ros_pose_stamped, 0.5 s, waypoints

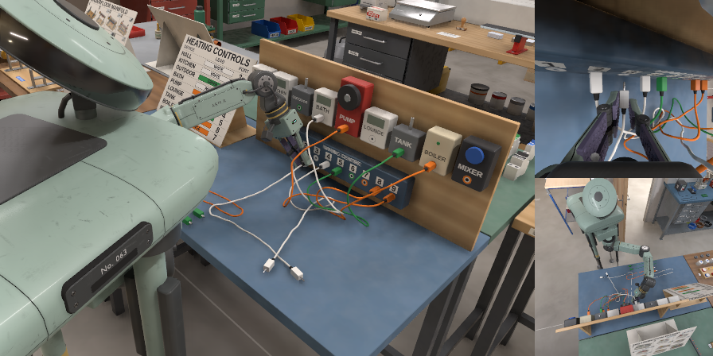R 811 -87 931, 13 -51 -85, -31 -84 45, 14. Base. Camera -258 -466 1558, 78 35 -52, 44 -90 5
pose: {position: {x: 0.8108, y: -0.0874, z: 0.9308}, orientation: {x: 0.953, y: -0.134, z: 0.104, w: 0.252}}
gripper: {position: 0.0139}
base: {forward: 0.0000, left: 0.0000, turn_left: 0.000}

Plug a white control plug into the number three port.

pose: {position: {x: 0.8218, y: -0.0906, z: 0.9321}, orientation: {x: 0.953, y: -0.130, z: 0.105, w: 0.252}}
gripper: {position: 0.0000}
base: {forward: 0.0002, left: 0.0000, turn_left: 0.000}
